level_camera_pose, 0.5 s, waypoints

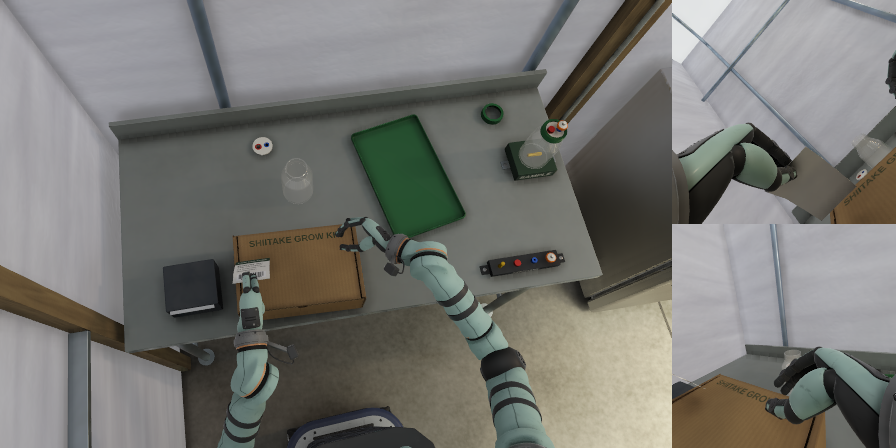R 56 1112 373, -81 57 -11, -25 -18 95, 16, tips 13 25 104, 18 53 105, 4 53 105. L -132 1062 267, -12 60 79, 9 80 -60, 0, tips 12 -36 103, 15 -44 104, 4 -44 104. Base. Camera 1283, 3 94 35, 100 -4 0
R514778343419557489475482595016t500500500i500500500m500500500 L467766317488560579509580440000t500500500i500500500m500500500 B500500500

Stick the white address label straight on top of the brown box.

Ri500500501 L490766330489560579508580440000t503484493i501512494m500505497
